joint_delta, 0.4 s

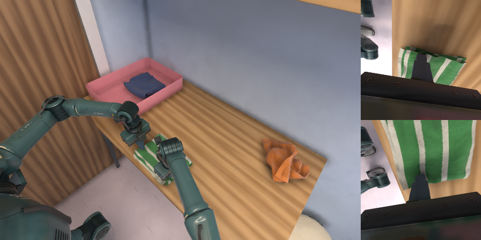R joints 100 27 -97 92 -81 79 -26, 494 -64 791, 8 13 -99, 100 -1 7, 0. L joints 89 33 -81 94 -92 93 151, 497 117 791, 7 -6 -100, 100 0 7, 0. Torso joints 181. Base. Camera 252 -340 1475, 50 47 -72, 70 -72 2

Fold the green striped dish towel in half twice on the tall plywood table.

R493517496510493494493501 L493504497505494493500501
